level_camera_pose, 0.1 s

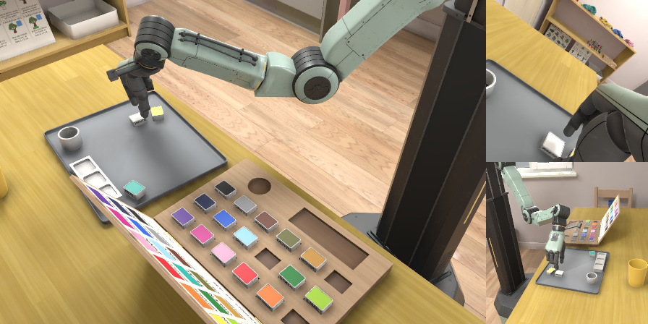R -254 678 926, 1 100 0, -55 1 84, 21, tips 19 28 149, 20 85 150, 8 52 90, -13 48 80. Base. Camera 1607, 0 68 73, 100 0 0
R436669481501600500445501584021t500500500i500500500m500500500r500500500 B500500500

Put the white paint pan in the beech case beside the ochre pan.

R434671484500600500449500586021i500499499r500500499
